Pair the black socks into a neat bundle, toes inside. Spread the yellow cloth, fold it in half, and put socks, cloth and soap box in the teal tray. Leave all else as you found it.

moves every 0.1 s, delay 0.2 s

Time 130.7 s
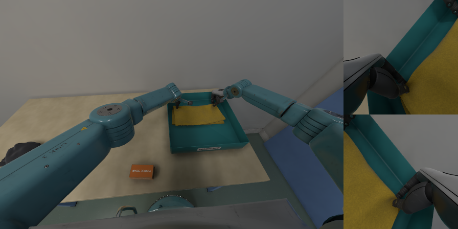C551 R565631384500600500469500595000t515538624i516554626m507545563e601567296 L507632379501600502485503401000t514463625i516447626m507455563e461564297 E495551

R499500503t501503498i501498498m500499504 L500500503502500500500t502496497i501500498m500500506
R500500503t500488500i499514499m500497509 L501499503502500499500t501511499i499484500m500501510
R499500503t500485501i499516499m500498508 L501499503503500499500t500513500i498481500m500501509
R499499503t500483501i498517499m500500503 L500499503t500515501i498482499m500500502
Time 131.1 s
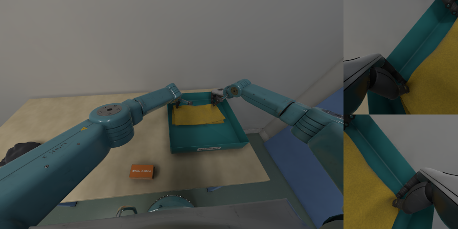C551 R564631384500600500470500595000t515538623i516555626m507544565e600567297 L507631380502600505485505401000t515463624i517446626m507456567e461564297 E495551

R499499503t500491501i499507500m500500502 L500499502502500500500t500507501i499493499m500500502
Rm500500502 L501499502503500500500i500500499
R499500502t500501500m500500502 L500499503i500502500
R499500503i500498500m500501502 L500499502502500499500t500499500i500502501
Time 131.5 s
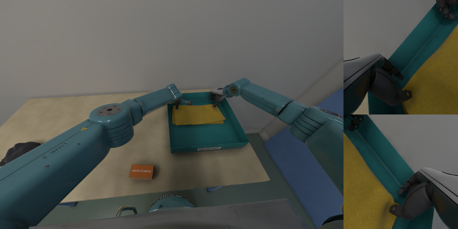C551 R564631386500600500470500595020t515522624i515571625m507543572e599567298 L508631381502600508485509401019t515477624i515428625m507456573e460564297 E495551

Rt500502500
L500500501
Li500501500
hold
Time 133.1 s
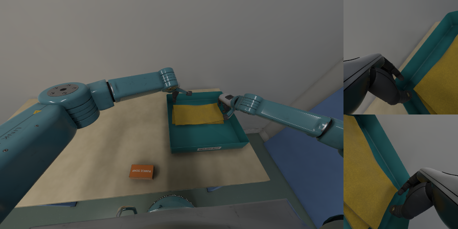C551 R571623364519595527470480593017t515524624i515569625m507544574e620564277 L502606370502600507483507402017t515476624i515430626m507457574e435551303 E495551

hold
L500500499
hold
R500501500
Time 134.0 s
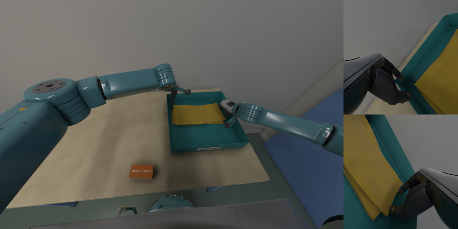C551 R573630362519594527470480593017t515524624i515569625m507544574e619567276 L501604367501600505482505402017t515476624i515430626m507457574e433550303 E495551

R499503494
R499502492
R499502491t502498501
R499502491t502497501
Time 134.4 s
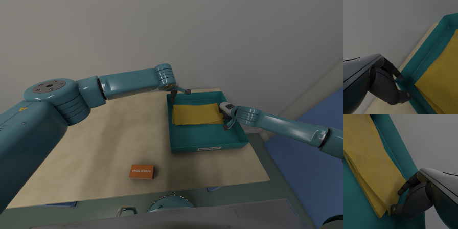C551 R573632361519594527470480593015t514526624i515569625m507544574e620567276 L501604367501600505482505402017t515476624i515430626m507457574e433550303 E495551

R499501491t502496501
R499501491
R499501492t502495501
R498495495t502495501
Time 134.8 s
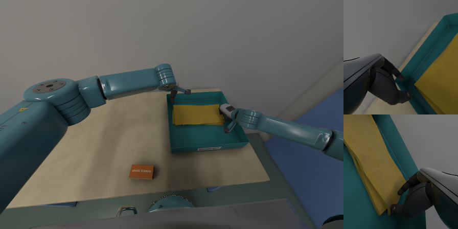C551 R572632357519594527470480593015t514526624i515569625m507544574e621567274 L501604367501600505482505402017t515476624i515430626m507457574e433550303 E495551

R498487497
R496480499t502497500
R494477498t500501499
R493479498t499502499
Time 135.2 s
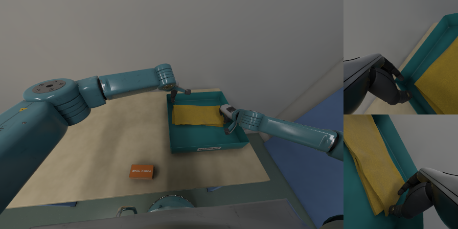C551 R571628355519594527470480593020t516522625i515569625m507544574e622565273 L501604367501600505482505402017t515476624i515430626m507457574e433550303 E495551

R494483499
R496491500t499501500
R499497500
hold
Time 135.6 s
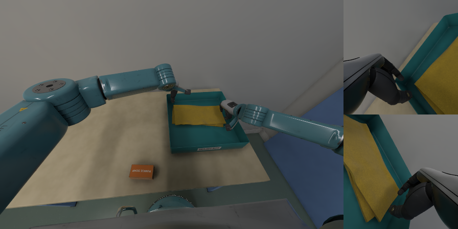C551 R569620355519594527470480593018t516523624i515569625m507544574e622563274 L501604367501600505482505402017t515476624i515430626m507457574e433550303 E495551

hold
E502500
E519500
E548500
E578500
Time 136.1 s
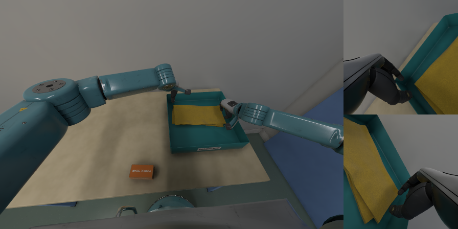C551 R570620354519594527471480593018t515524624i515569625m507544574e623563273 L502604367501600505481505402017t515476624i515430626m507457574e433550304 E496551

E595500
E590500
E564500
hold
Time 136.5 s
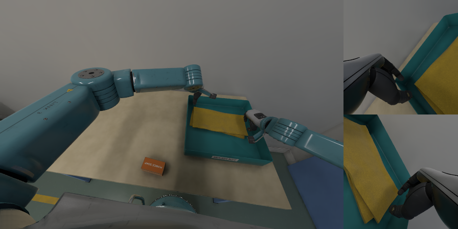C551 R604620326527594519502480598018t515524624i515569625m507544574e628563232 L544604359502600505451505413017t515476624i515430626m507457574e458550321 E514551

hold
hold
hold
hold
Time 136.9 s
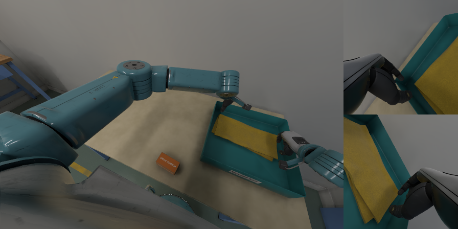C551 R617620307530594514518480596018t515524624i515569625m507544574e626563210 L564604350503600504437505422017t515476624i515430626m507457574e473550327 E524551

hold
R498490500498501504500 L486496502t500501500i500499500
R496480498497503508500 L471492505t500506500i500494500
R493472496496504511500e505483500 L458489507t500512500i500488500e458492515
R492469494495505513500e505481500 L453488507t500516500i500484500e453490513
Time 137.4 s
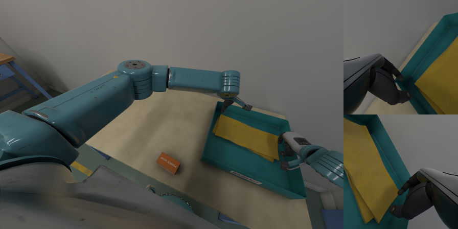C551 R617617307526596512520482596018t515524624i515569625m507544574e626561210 L560602351503600504437505422018t515476624i515430626m507457574e467550329 E524551

R493470492494505513500 L454489507t500518500i500482500e454491509
R492475491495504512500 L458489506t500519500i500482500
R493480492496503510500 L465491505t500519499i500485499
R495485493497503508500 L474494504t500515498i500487497
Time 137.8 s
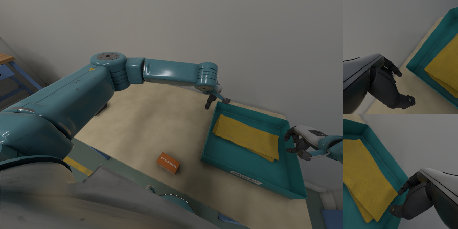C551 R613605303509600504529494595018t515524624i515569625m507544574e628554209 L541598354504600505437506422045t515494625i515411626m507456574e448546333 E524551

R498492496 L486497502i500492498
R499498499499500501500
R500500500
hold
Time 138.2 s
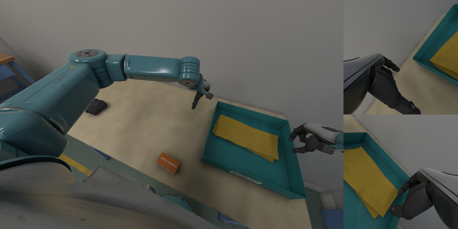C551 R611600301500600500533500595018t515524624i515569625m507544574e629552209 L532595355504600504437506422070t515511623i515395624m507456574e441546334 E524551

hold
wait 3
L500500501
L499501502499500499500
L497502503497500499500e495505500
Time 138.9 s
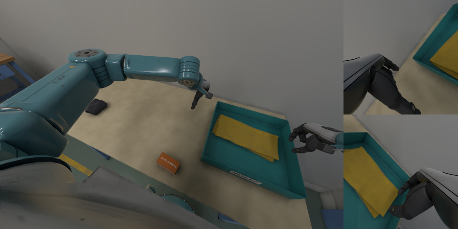C551 R611600301500600500532500595018t515524624i515569625m507544574e628552209 L532595355503600504437505422071t515512623i515394624m507456574e441546334 E524551

L494504505496500499500e492512499
L491505508495500498500e490516498
L488506511494500497500e487519496
L484507514493499497500e484522494
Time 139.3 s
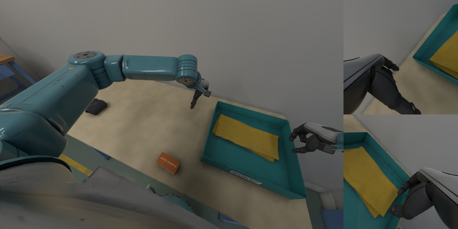C551 R611600301500600500532500595018t515524624i515569625m507544574e628552208 L530596356505600500437503422071t515512623i515394624m507456574e438549333 E524551

L478510518493499497500e482524493
L472513520493499497500e478525491
L465515523493498496500e475526488
L456517526493497496500e473526485
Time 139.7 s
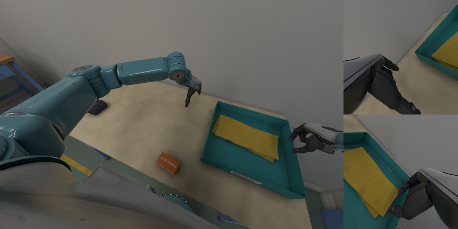C551 R611600301500600500532500595018t515524624i515569625m507544574e628552209 L522600362509599490438498422071t515512623i515394624m507456574e430559330 E524551

L448520527494496496500e470525482
L440522527496496496500e468523479
L431522526497496497500e467520477
L423522524498495498500e466516475
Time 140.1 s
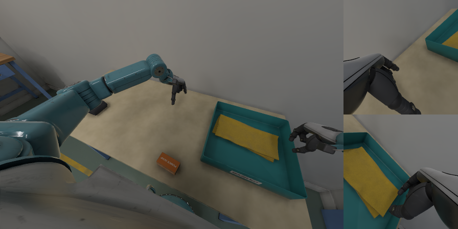C551 R611600301500600500532500595018t515524624i515569625m507544574e628552208 L503608373516597481441494419071t515512623i515394624m507456574e418570322 E524551

L416521521500495499500e466511474
L411517518502495501500e466507473
L407513514504495502500e466503473
L406508510505495504500e468498473
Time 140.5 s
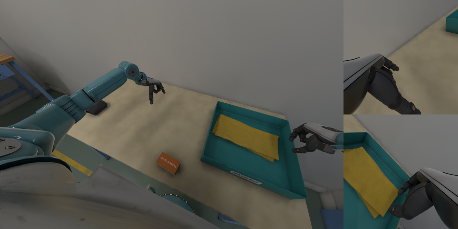C551 R611600301500600500532500595018t515524624i515569625m507544574e628552209 L469617382520596480447494416071t515512623i515394624m507456574e403575311 E524551

L408504504505495505500e471494474
L414501497504496505500e474492476
L420498493503497505500e476490477
L427494491503497506500e479489481
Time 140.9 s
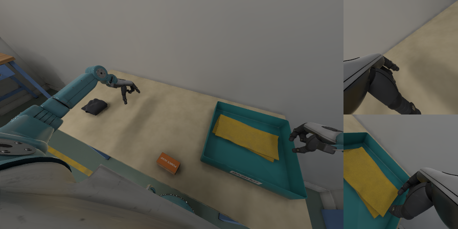C551 R611600301500600500532500595018t515524624i515569625m507544574e628552209 L429620386517598488453497412071t515512623i515394624m507456574e390574300 E524551

L434490490503498506500e482488483
L442488489503499506500
L450486490502499505500
L458485492502499505500
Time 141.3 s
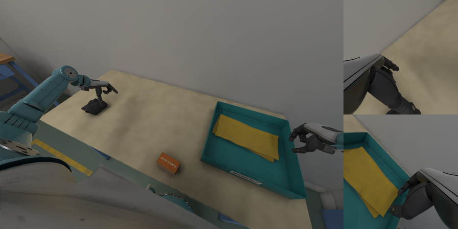C551 R611600301500600500532500595018t515524624i515569625m507544574e628552209 L398617382509599494457499410071t515512623i515394624m507456574e382569292 E524551

L466486493503500504500
L473487494502501504500e492487494
L479489496502501503500e493487496
L485491498
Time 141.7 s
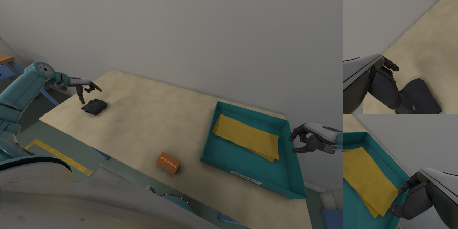C551 R611600301500600500532500595018t515524624i515569625m507544574e628552209 L381611378504600498457500410071t515512623i515394624m507456574e378564288 E524551

L490495498501500502500
hold
hold
L500500500
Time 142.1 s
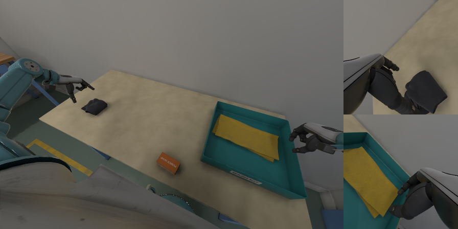C551 R611600301500600500532500595018t515524624i515569625m507544574e628552209 L375607377500600500456500410071t515512623i515394624m507456574e377562287 E524551

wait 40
Lt500503499i501496498m499499505
Lt499511495i503487494m498488524
Lt499518490i505481488m497454540
Lt502520486i505479486m498423530
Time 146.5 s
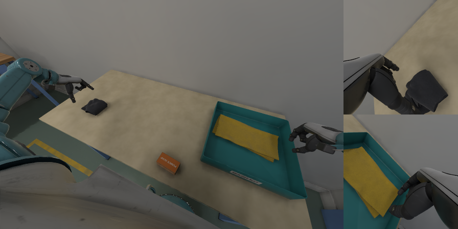C551 R611600301500600500532500595018t515524624i515569625m507544574e628552209 L375607377500600500456500410073t515513622i515394623m506456577e377562287 E524551

Lt500514489i504486489m499425510
Lt501507492i502492492
Lt500503496m501481493
hold
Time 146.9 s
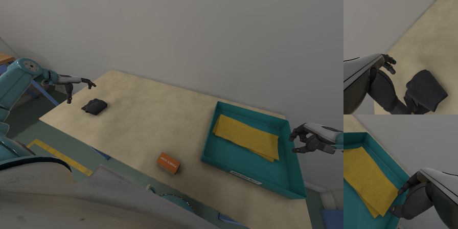C551 R611600301500600500532500595018t515524624i515569625m507544574e628552209 L375607377500600500456500410096t515534609i521372610m503380613e377562287 E524551

L500502500t500498503i500504504m500502503
L501513501500495500500t500496504m500505504
L501526503499490500500t500496505i500505505m500506505
L502537504499489500500t500496503i500506504m500506504
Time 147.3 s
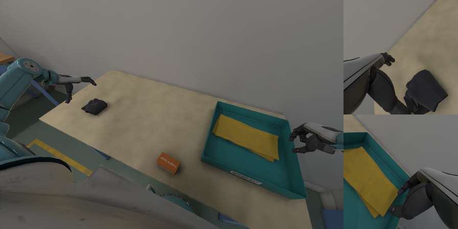C551 R611600301500600500532500595018t515524624i515569625m507544574e628552209 L375608377500600500457500410096t515535608i521372609m504371610e377563287 E524551

L502541504500491500500t500496503m500505504
L501540502t500496502
L501535501i500501501m500501501
L501528500t499500500
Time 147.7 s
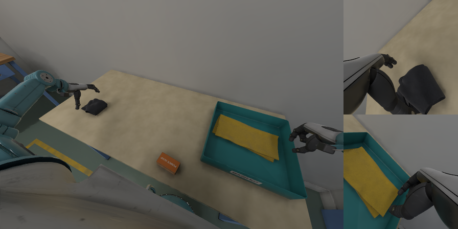C551 R611600301500600500532500595018t515524624i515569625m507544574e628552209 L375624379500600499470499405096t516530612i521379614m504378615e380569288 E524551

L500521500t500498502i500504502m500502501
L500511500t500499501i500501500m500500499
Lt500498501i500504502m500503501
L500500500t500500499i500498499m500499499
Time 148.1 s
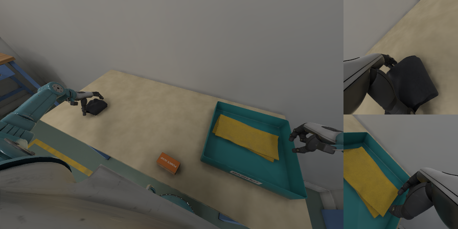C551 R611600301500600500532500595018t515524624i515569625m507544574e628552209 L376635379500600499470499404096t515528614i521381615m504379616e384574289 E524551

Lt500498501i500500501m500501502
Lt500494504i500505504m500506505
Lt500489507i500511507m500511507
Lt500489507i500512508m500512508
